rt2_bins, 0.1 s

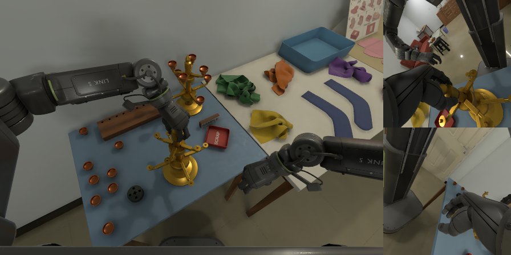R 293 -181 182, 0 0 -100, -26 97 0, 20, tips 13 23 105, 20 56 105, 5 56 106, -8 34 55, -18 33 50. L 427 48 269, 3 1 -100, 62 78 2, 24, tips 15 -19 105, 20 -56 105, 5 -56 105, -9 -36 47, -18 -35 43. Base. Head 0 54. Camera 126 0 731, 58 0 -81, 0 -100 0

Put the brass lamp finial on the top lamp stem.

0 128 128 128 128 128 128 189 128 128 128 128 128 128 128 128 128 128 128 128 128 128 128 128 128 128 128 128 128 169 128 129 128 128 127 128 128 126 128 128 128 128 128 128 128 128 128 128 128 128
